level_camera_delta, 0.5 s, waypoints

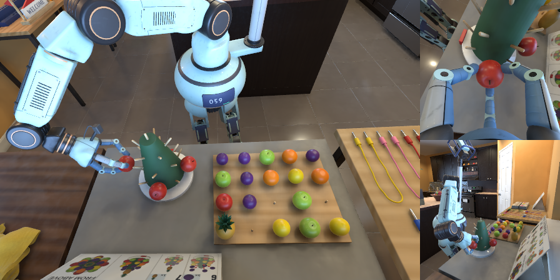R -328 559 343, 71 71 1, -10 12 -99, 45, tips 0 -31 146, 26 15 146, -27 15 146. Base. Camera 1426, -6 80 60, 100 7 0

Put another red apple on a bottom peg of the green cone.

R506507499500500500485t500516494i481489492m521488490 B500500500
